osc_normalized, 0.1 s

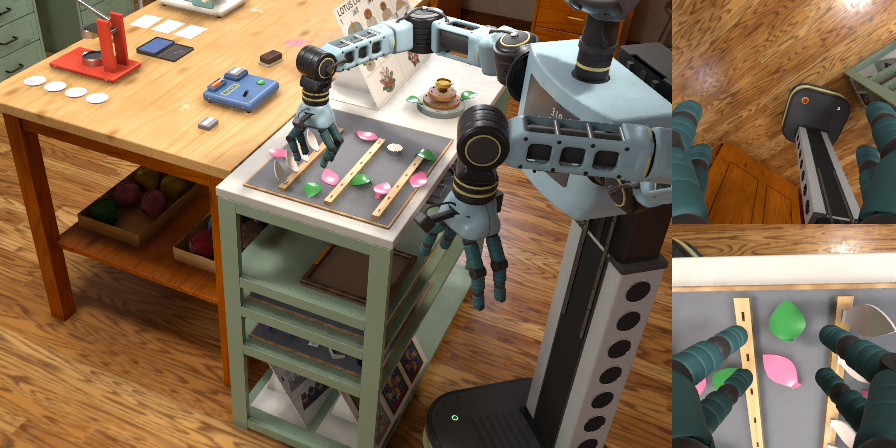R 478 -357 969, 2 7 -100, 75 -66 -3, 50, tips 19 -33 131, 19 33 131, -19 33 131, -19 -33 131. L 431 349 1190, 0 0 -100, 24 -97 0, 112, tips 19 66 131, 19 -66 131, -19 -66 131, -19 66 131. Base. Camera 855 1163 1918, -22 -78 -59, -97 25 3

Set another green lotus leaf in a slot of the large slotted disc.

[0.011, 0.010, -0.050, 0.000, 0.000, 0.000, 0.10, 0.000, 0.000, 0.000, 0.000, 0.000, 0.000, 0.000, 0.000, 0.000, 0.000, 0.000, 0.000, 0.000, 0.000, 0.000, 0.000, 0.000, 0.000, -1.00, 0.000, 0.000, 0.000, 0.000, 0.000, 0.000, 0.000, 0.000, 0.000, 0.000, 0.000, 0.000, 0.000, 0.000, 0.000]
